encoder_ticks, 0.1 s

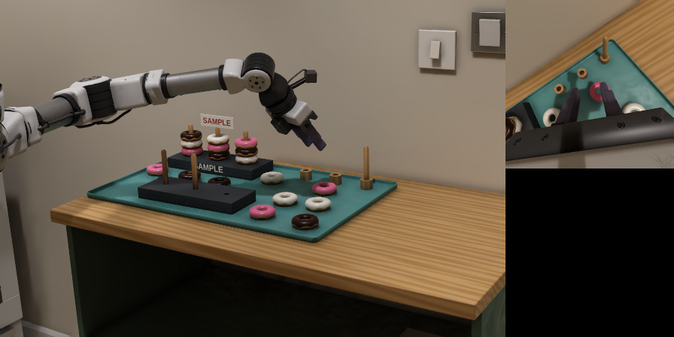R joints -30 91 82 81 118 71 -48, 955 -121 123, 61 -7 -79, -11 -99 0, 36. Torso joints 602. Camera -260 -1463 624, 59 76 -29, 78 -62 -5
1705,3079,2983,2974,3388,2857,1505,36,602

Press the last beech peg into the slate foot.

1796,3071,2983,2824,3371,2804,1598,36,602
